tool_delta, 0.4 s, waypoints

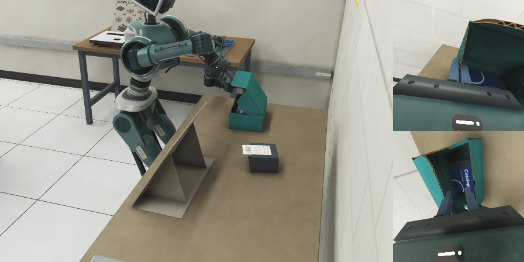R 172 761 1969, 60 79 -15, -77 61 19, 30. L 279 823 2087, 97 9 -23, -24 0 -97, 2. Base. Camera 1757, 1 46 89, 100 -1 0

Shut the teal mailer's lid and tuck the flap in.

R500500500 L501500498500500500498 B500500500
